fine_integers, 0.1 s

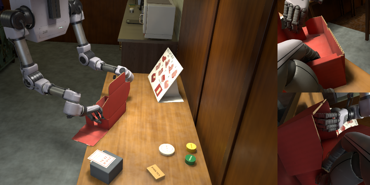R 486 -79 837, 55 29 -79, -18 96 22, 0, tips 15 37 124, 20 48 125, 5 51 124, -11 54 121, -28 49 109. L 393 144 808, -31 -16 -94, -23 97 -9, 28, tips 15 -25 124, 22 -68 125, 5 -68 126, -13 -69 121, -33 -69 109. Base. Camera 1299 -1112 1763, -42 77 -49, 86 51 5
48579,-7919,83673,-1449,25089,3565,0,1499,3680,12402,2048,4802,12480,500,5118,12403,-1137,5371,12081,-2837,4852,10915,39305,14375,80794,3083,-27891,1804,2826,1525,-2514,12441,2238,-6839,12545,500,-6840,12555,-1271,-6858,12130,-3272,-6924,10912,0,0,0

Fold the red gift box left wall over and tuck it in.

48502,-7908,83682,-1440,25097,3591,0,2122,6471,11170,1850,2636,11299,500,4605,12122,-1077,5054,11939,-2812,4884,10895,38811,14418,81226,3066,-27407,1713,2806,1535,-2454,12436,2278,-6772,12554,500,-6832,12508,-1222,-6818,12127,-3304,-6875,10912,3,0,0
